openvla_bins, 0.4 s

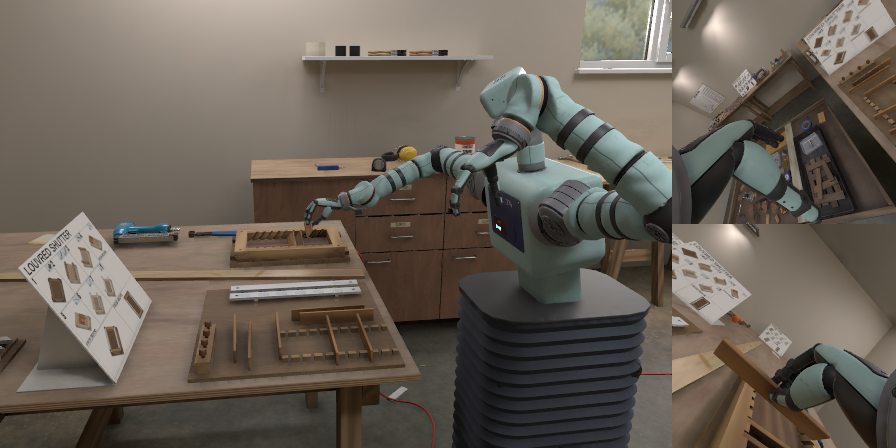R -82 -4 1848, -58 81 11, -81 -56 -17, 1, tips 13 32 105, 21 45 106, 6 46 105. L 242 -33 979, 1 96 28, 89 -14 44, 81, tips 13 10 103, 18 -89 104, 3 -90 105. Base. Camera 1441, 0 -96 -28

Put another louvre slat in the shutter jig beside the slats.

139 121 200 126 125 145 0 128 128 128 128 128 128 128 128 128 128 128 128 128 128 128 255 128 128 128 128 128 128 128 128 128 128 128 128
